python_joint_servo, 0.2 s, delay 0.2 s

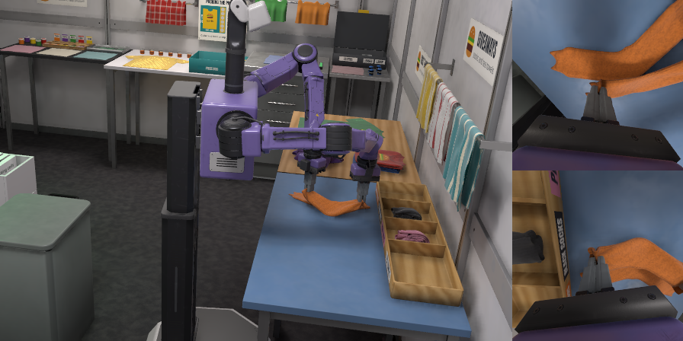R joints 96 5 69 73 -53 -86 -7, 520 35 872, -1 0 -100, -99 -12 1, 4. L joints 124 26 44 131 -67 -58 -31, 339 99 871, 0 0 -100, 70 -71 0, 4. Torso joints 744. Base. Camera 105 -1856 1709, 2 93 -37, 100 1 6
right.servo_j([1.668, 0.090, 1.203, 1.277, -0.926, -1.493, -0.119])
right.gripper.move(0.004)
left.servo_j([2.163, 0.461, 0.775, 2.280, -1.162, -1.016, -0.541])
left.gripper.move(0.004)
torso.move(0.744)
base.move(0.000, 0.000, 0.000)

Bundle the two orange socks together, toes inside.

right.servo_j([1.668, 0.098, 1.202, 1.283, -0.929, -1.490, -0.123])
right.gripper.move(0.006)
left.servo_j([2.162, 0.457, 0.776, 2.277, -1.159, -1.017, -0.539])
left.gripper.move(0.006)
base.move(-0.004, 0.000, 0.111)
